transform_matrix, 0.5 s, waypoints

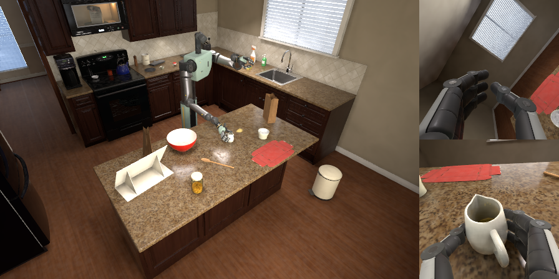R 729 -454 950, 87 -20 -44, -22 -97 1, 60, tips 0 -43 145, 23 29 146, 0 35 147, -23 35 147. L 737 -171 1583, 90 -43 0, -21 -46 -86, 3, tips 0 11 145, 23 -9 146, 0 -9 146, -23 -10 147. Base. Camera 1602 -2132 2303, -44 68 -59, 84 55 0
right matrix: 0.430 -0.222 0.875 0.729 -0.091 -0.975 -0.203 -0.454 0.898 0.008 -0.439 0.950; gripper: 0.060; thumb: 0.000 -0.043 0.145; index: 0.023 0.029 0.146; middle: 0.000 0.035 0.147; ring: -0.023 0.035 0.147
left matrix: -0.370 -0.213 0.904 0.737 -0.778 -0.461 -0.427 -0.171 0.508 -0.861 0.005 1.583; gripper: 0.003; thumb: 0.000 0.011 0.145; index: 0.023 -0.009 0.146; middle: 0.000 -0.009 0.146; ring: -0.023 -0.010 0.147
base: 0.000 0.000 0.000

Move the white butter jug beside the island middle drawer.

right matrix: 0.430 -0.222 0.875 0.729 -0.089 -0.975 -0.204 -0.454 0.898 0.009 -0.439 0.950; gripper: 0.063; thumb: 0.000 -0.044 0.145; index: 0.023 0.031 0.146; middle: 0.000 0.036 0.147; ring: -0.023 0.036 0.147
left matrix: -0.370 -0.213 0.904 0.737 -0.778 -0.462 -0.427 -0.171 0.509 -0.861 0.005 1.582; middle: 0.000 -0.009 0.147
